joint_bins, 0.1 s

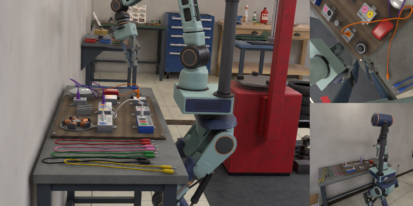R joints 39 9 6 113 6 79 -94, 301 -143 176, -23 29 -93, 81 -47 -35, 18. Torso joints 306. Base. Camera 440 2002 548, -12 -96 -25, -99 11 5

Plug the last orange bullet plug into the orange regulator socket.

127 128 128 127 127 128 131 33 128 128 128 128
